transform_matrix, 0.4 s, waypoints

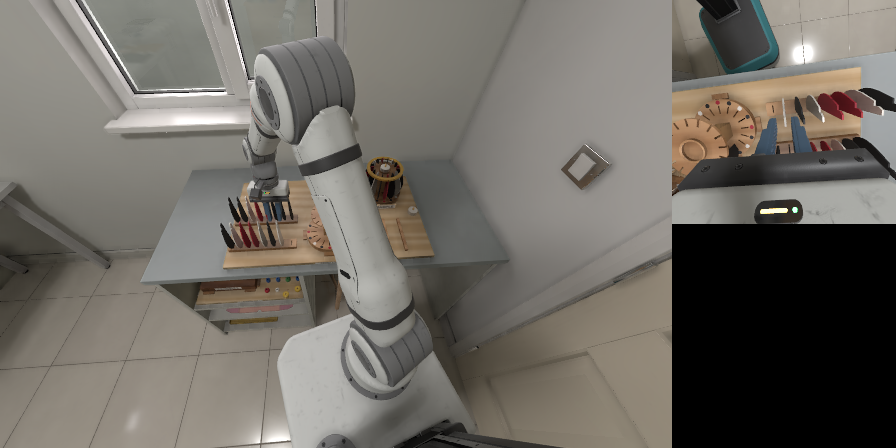R 522 136 176, -18 6 -98, 32 95 0, 20. Base. Head -20 52. Camera -6 125 760, 58 -22 -78, -35 -94 0
matrix: -0.930 0.322 -0.178 0.522 0.318 0.947 0.056 0.136 0.187 -0.005 -0.982 0.176; gripper: 0.020
base: 0.000 0.000 0.000
head: -0.355 0.902

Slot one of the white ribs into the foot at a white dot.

matrix: -0.942 0.285 -0.180 0.521 0.278 0.959 0.062 0.134 0.190 0.009 -0.982 0.145; gripper: 0.000
